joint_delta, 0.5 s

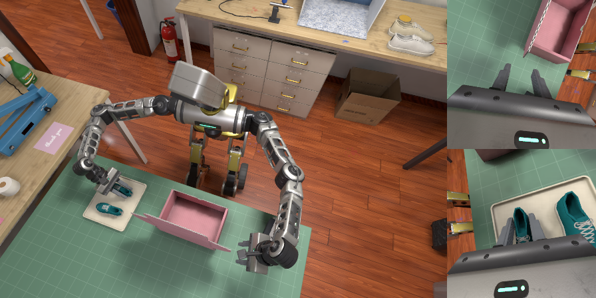R joints 53 74 -46 97 -62 79 -61, 435 -295 866, 12 66 -74, 98 -18 -1, 31. L joints 104 31 -77 38 -68 104 -70, 581 240 1016, 3 -50 -87, -100 -6 0, 44. Torso joints 268. Base. Camera 681 202 1917, -46 -11 -88, -23 97 0

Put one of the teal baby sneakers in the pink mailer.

R562518525600443446750469 L500500500499500500499500
